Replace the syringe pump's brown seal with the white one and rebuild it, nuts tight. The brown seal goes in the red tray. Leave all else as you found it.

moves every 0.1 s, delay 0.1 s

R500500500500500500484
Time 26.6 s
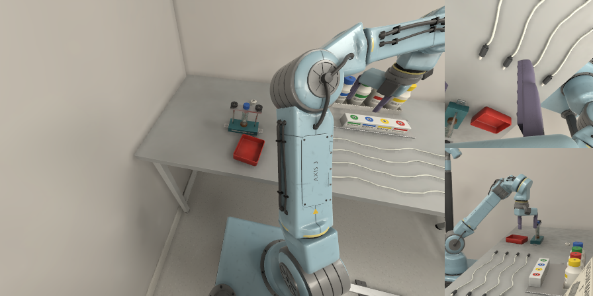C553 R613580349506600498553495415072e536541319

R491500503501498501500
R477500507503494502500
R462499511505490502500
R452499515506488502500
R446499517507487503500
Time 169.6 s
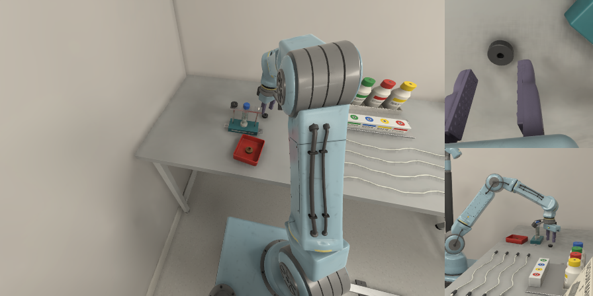C553 R542613386500600499419500441041e534534310

R502520501
R503520502
R503513502
R502507501
hold
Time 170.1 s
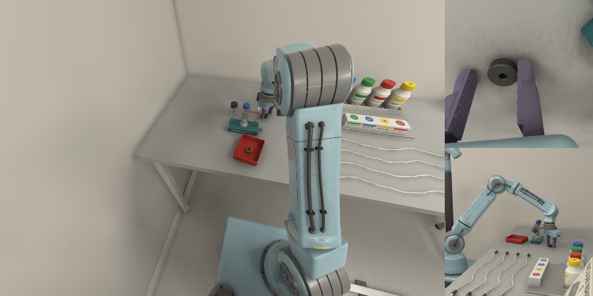C553 R543621386501600499419500441041e534536312

hold
R500500500500500500460
hold
hold
hold
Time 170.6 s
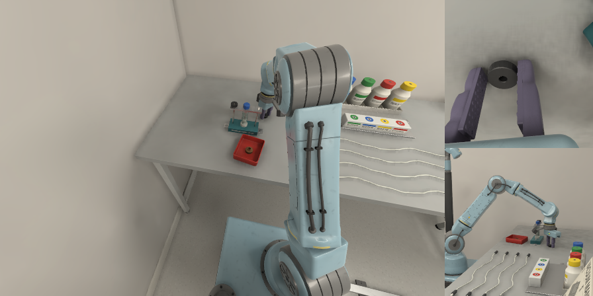C553 R543622386500600499419500441026e534536313

hold
hold
hold
hold
R500486500500499500500
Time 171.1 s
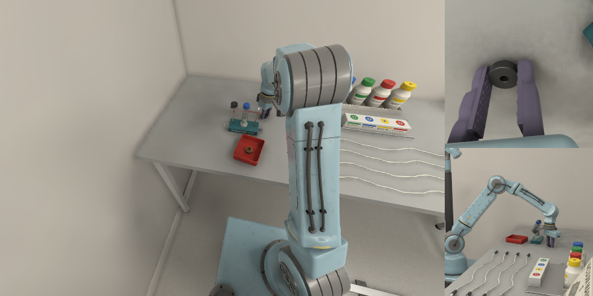C553 R543622386500600499419500441025e534536313

R500471499500497500500
R499459496500491500500e502489486
R497455494500482500500
R494458490500469500500
R494466486499458500500
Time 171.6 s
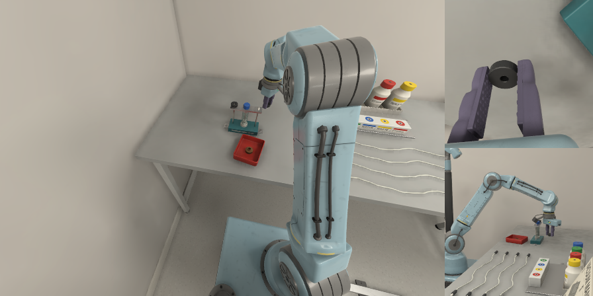C553 R542603384501600500433500426025e536532307

R493475484499453500500
R492482483500452500500
R492484483500452501500
R492484483500451501500
R493485483500452500500
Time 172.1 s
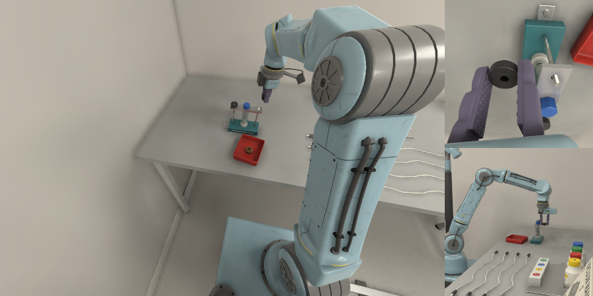C553 R538591376500600499516499401025e542525296

R492486484500453500500
R493491484500454500500
R494499486499459500500
R495507491499472500500
R497513496500486500500e497500498
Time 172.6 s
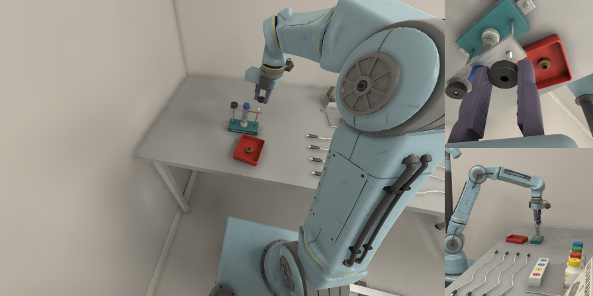C553 R534587367500600499584499445025e545521288

R500510498500495500500
hold
hold
hold
R499503500
R499507500
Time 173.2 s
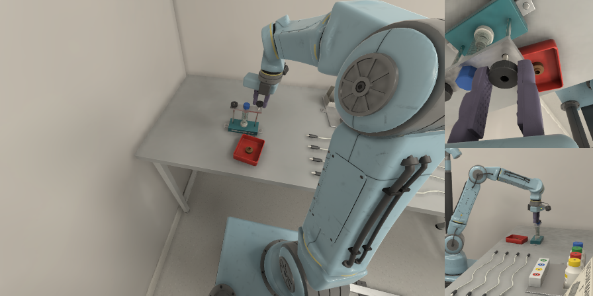C553 R534590366501600499588499452025e544521288

R500508501
R500507501
R500505500
hold
hold
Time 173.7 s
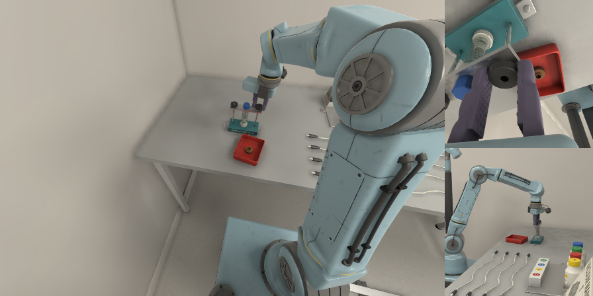C553 R534593367501600499587499451025e544521288

R499501499501511500500
R498501498501524500500
R497501497500537500500
R496501497500546500500
R495501498500549500500
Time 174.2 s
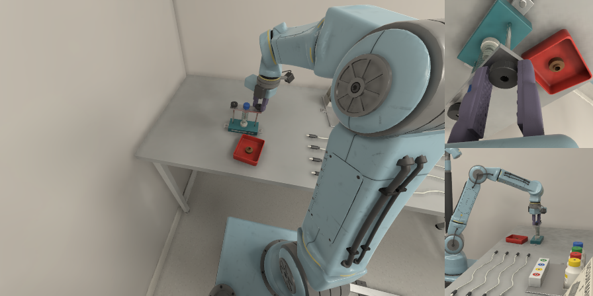C553 R533593366501600499560499420025e543521288

R495501499500549500500
R494501500501549500500
R494501501501550500500
R495501502500550500500
R495501503500550500500e489501502
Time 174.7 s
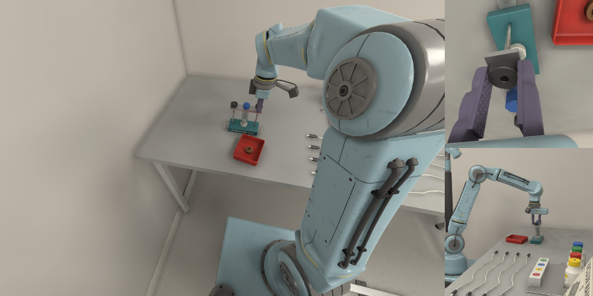C553 R530593365501600499480499402025e540521287

R495501504500550500500e488502502
R496501505500551500500
R497501505500552500500
R498501506500553500500
R499501506500552500500
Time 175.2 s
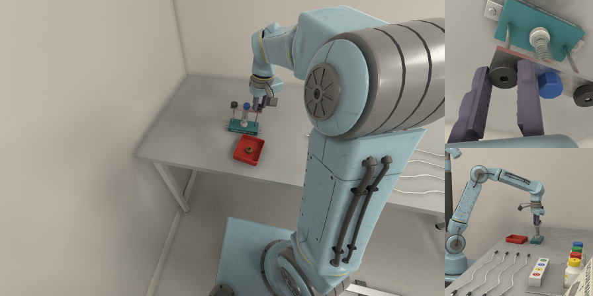C553 R528593367500600499405500470025e535522288

R500501506500553499500
R501501506500555499500
R503501506500554500500e486505505
R504501505500554500500
R505501504500555500500
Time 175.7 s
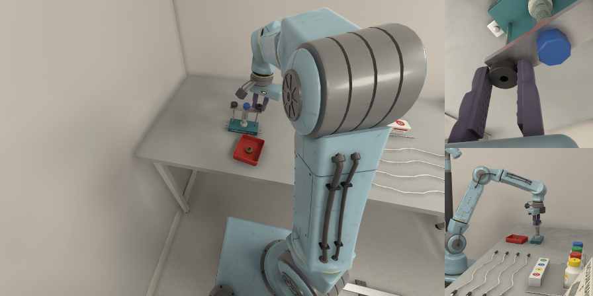C553 R528593370500600499417501556025e530524290

R506501503500556500500
R506501502500555500500
R506500501500555500500
R506500500500555499500e482506501
R506500498500555500500e480507501
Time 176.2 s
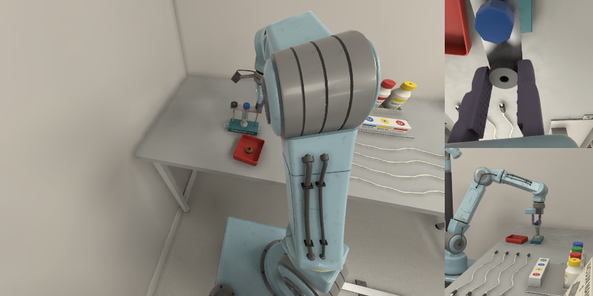C553 R531593371500600499517501599025e523526292

R505500497500555500500e481506501
R505500496500555500500e481507501
R504500495500554500500
R503500495500554500500
R502500494500555500500
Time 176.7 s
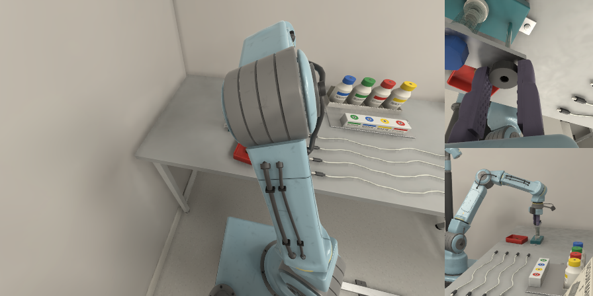C553 R534593369500600500593500536025e513530292

R500500494500554500500
R499500494500555500500
R498500495500553500500
R498500496500543500500e471525510
R498500498500531500500e474526512
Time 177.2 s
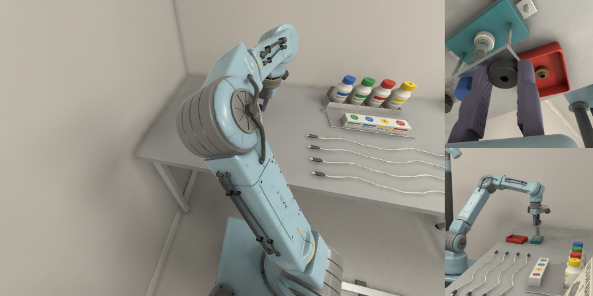C553 R533593366500600500580500440025e497539293

R499500499500517499500
hold
hold
R500500500500500500510
R500500500500500500505
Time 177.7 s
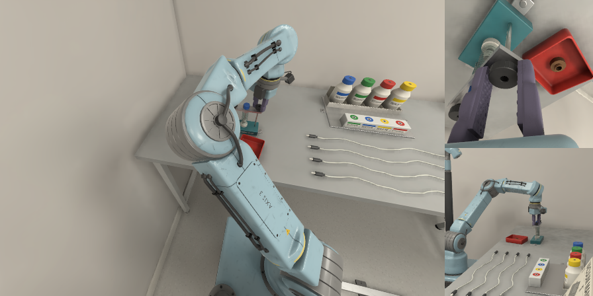C553 R533593366500600500566500425025e490546296

hold
hold
R500500500500499500503
R502500500500495500500e498504503
R503500499500489500500e498504504
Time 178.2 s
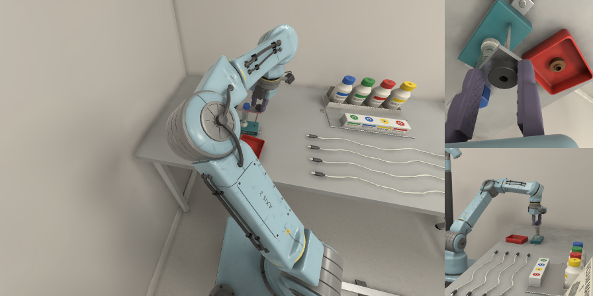C553 R533593366500600500567500425033e490546296

R503500501500477500500
R503500503499465500500e521479493
R503500506500454500500
R502500507500447500500
R501500507500444500500
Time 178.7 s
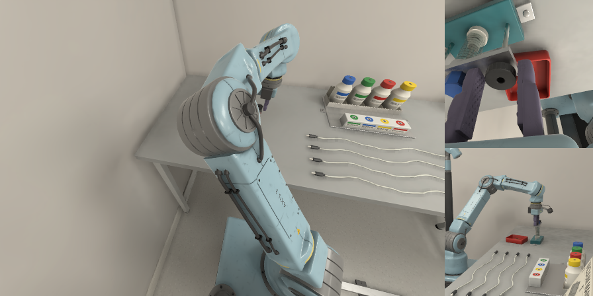C553 R534593367500600500598500478033e497540295

R499499508500444501500
R497499508500443501500
R496500507500444500500
R495500505500444500500
R494500504500443500500
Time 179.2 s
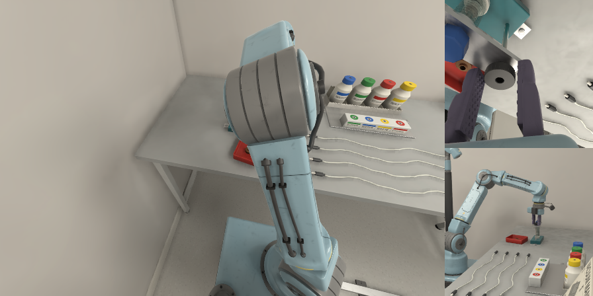C553 R534593371500600499574500568033e513531293

R493500503500443500500
R492500501500443500500
R492500499500443500500
R493500498500444500500
R493500496499445500500
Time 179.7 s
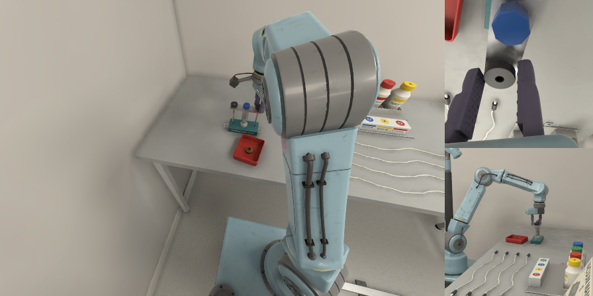C553 R529594372500600500465501594033e524526292

R494500495499444500500e510496496
R495500494500443500500e509496495
R497500493500444500500
R499500492500445500500
R500500493500446500500
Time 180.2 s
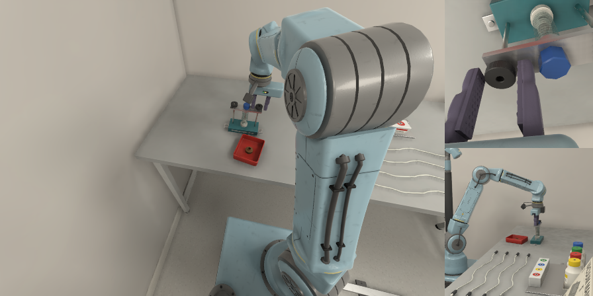C553 R527594369501600499401501515033e530524290

R501499493500447500500
R503500493500447500500
R504500494500448500500
R505500496500449500500
R505500496499449500500
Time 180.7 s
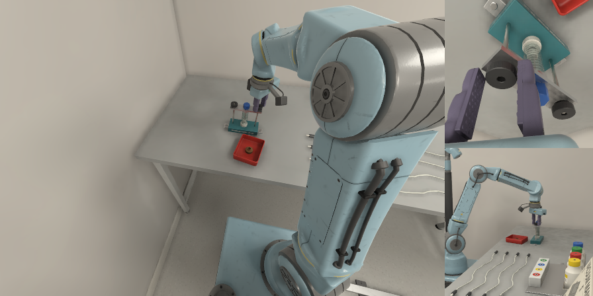C553 R528594365501600500427500432033e537521287

R506500497500450500500
R507500499500451500500
R507500500500451500500
R507500501500451500500e504500501
R506500502500451501500e503500502
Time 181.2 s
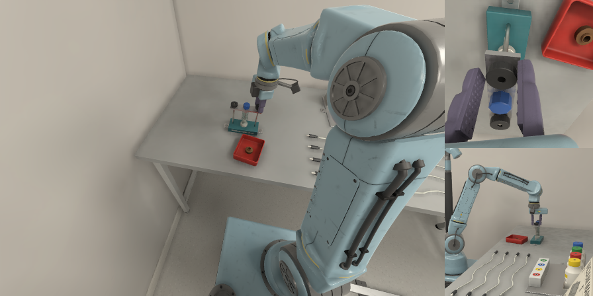C553 R532594364501600500522499402033e541521286

R505500503500451501500
R505500504500455500500
R503500505500463500500
R500500504500476500500
R500500502500489500500
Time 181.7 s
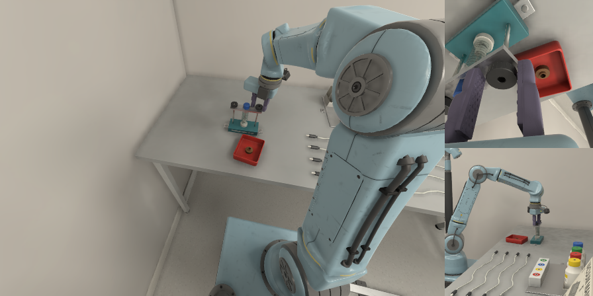C553 R534594366500600500585500448033e544521288

hold
hold
R499500500500501500483
hold
R499500500
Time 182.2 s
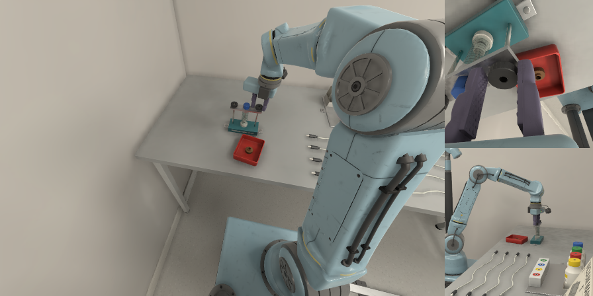C553 R534594367500600500588500452026e544521288

hold
R499500500500502500500
R499500499500511500500
R498500498500523500500
R497500497500536500500
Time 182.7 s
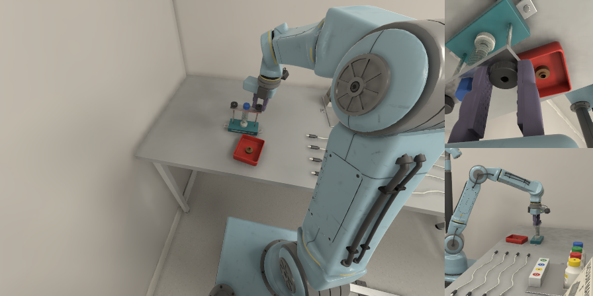C553 R534594367500600500584500446025e544521288

R496500497500545500500
R495500498500549500500
R494500498500550500500
R494500500500549500500
R494500501500550500500
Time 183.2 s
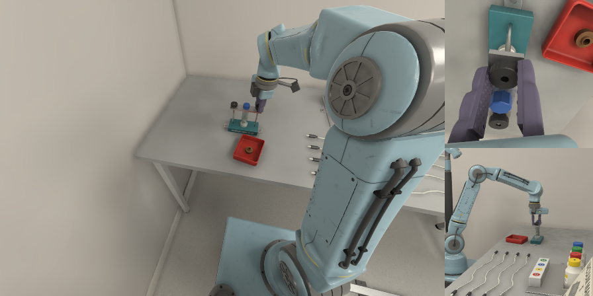C553 R531594365500600500508500400025e541521287

R494500502500551500500e489502501
R494500503500551500500e488502502
R495500504500552500500e489503503
R496500505500552500500
R496500506500552500500
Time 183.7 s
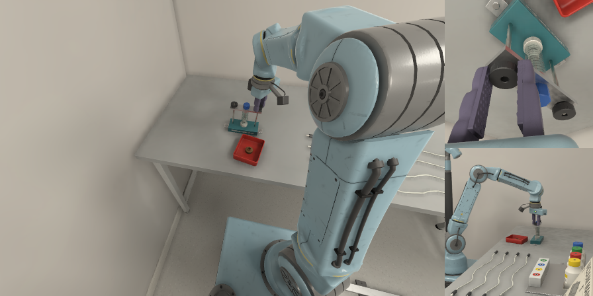C553 R529593366501600499422500437025e536522287

R498500507500553500500
R499500507500554500500
R500500507500554500500
R501500507500554500500
R503500506501555500500e485504504
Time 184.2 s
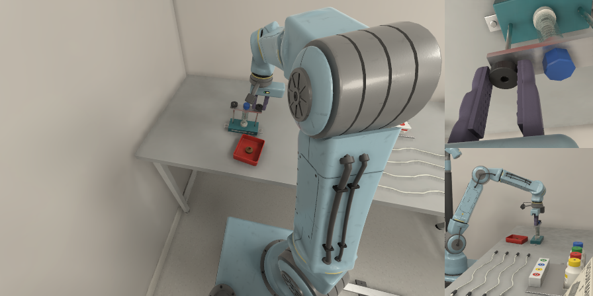C553 R528594369500600499405501533025e531523290

R504500506501555500500
R505500505500555500500
R505500504500555500500
R506500502500555499500
R506500501500555499500
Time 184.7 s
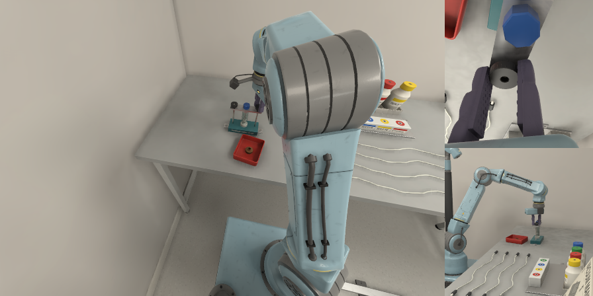C553 R530594371500600499479501598025e524526291

R506500500500555500500e481507502
R506500498500555500500
R505500497500555500500
R504500496500555500500
R503500495500554500500
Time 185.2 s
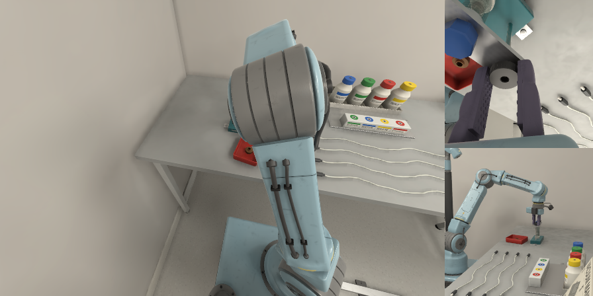C553 R533594370500600500574500567024e514530292

R502500495500554500500
R501500494500555500500e470519504
R500500494500555499500
R499500494500554499500
R498500495500550500500
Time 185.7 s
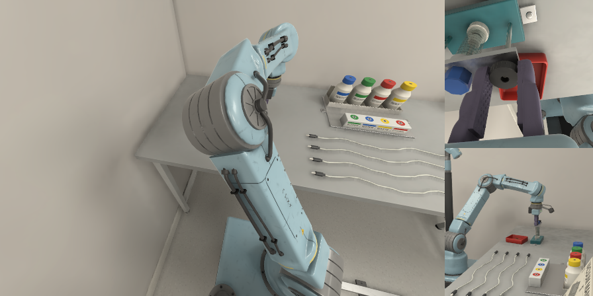C553 R534593367500600500595500470024e500538294

R497500496500541500500
R498500498500529499500e481520508
R498500499500514500500
hold
hold
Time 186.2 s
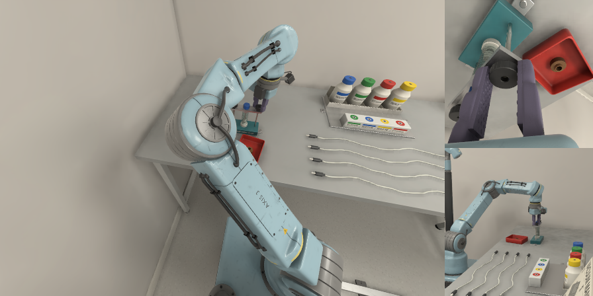C553 R533594366500600500565500424024e489548297

R499500500500499500510
R499500500500499500506
hold
hold
R500500500500498500503
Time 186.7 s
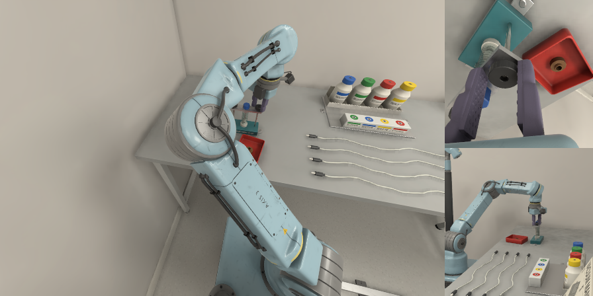C553 R533593366501600500565500424031e489548297

R502500500500493500500
R503500499500486500500
R504500501500474500500
R503500504500462500500
R503500506500452500500
